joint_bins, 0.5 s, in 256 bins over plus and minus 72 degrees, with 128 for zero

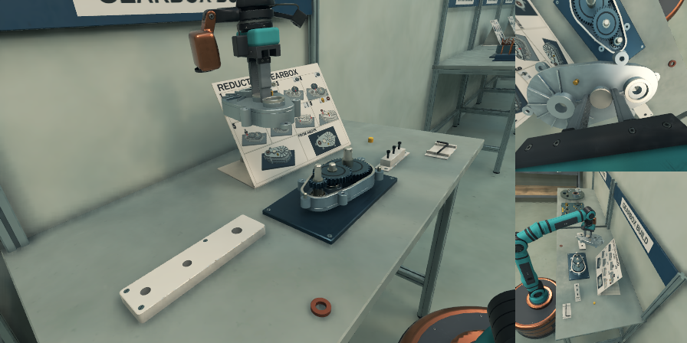R joints -17 -3 87 0 96 -45, 592 164 263, -1 1 -100, -88 47 1, 38. Camera 181 633 382, 62 -66 -42, -75 -65 -8

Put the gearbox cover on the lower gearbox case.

134 119 138 128 127 150 64
